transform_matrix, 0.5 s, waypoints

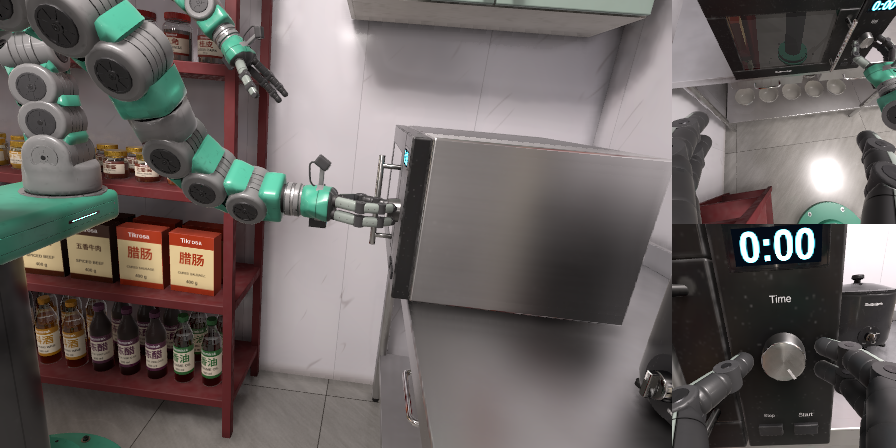R 834 -11 957, 100 1 0, 1 -100 0, 54, tips 0 -36 145, 12 35 146, -12 35 146. L 537 286 1136, 67 -10 -73, -17 -99 -2, 126, tips 0 75 145, 12 -74 147, -12 -74 147. Camera 801 -697 1123, -7 96 -28, 99 10 9
right matrix: 0.002 0.013 1.000 0.834 -0.002 -1.000 0.013 -0.011 1.000 -0.002 -0.002 0.957; gripper: 0.054; thumb: 0.000 -0.036 0.145; index: 0.012 0.035 0.146; middle: -0.012 0.035 0.146
left matrix: 0.719 -0.166 0.675 0.537 -0.132 -0.986 -0.102 0.286 0.682 -0.016 -0.731 1.136; gripper: 0.126; thumb: 0.000 0.075 0.145; index: 0.012 -0.074 0.147; middle: -0.012 -0.074 0.147

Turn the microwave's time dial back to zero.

right matrix: -0.002 0.005 1.000 0.837 0.006 -1.000 0.005 -0.011 1.000 0.006 0.001 0.957; gripper: 0.030; thumb: 0.000 -0.026 0.145; index: 0.012 0.027 0.145; middle: -0.012 0.027 0.145
left matrix: 0.719 -0.166 0.674 0.537 -0.132 -0.986 -0.102 0.286 0.682 -0.016 -0.731 1.136
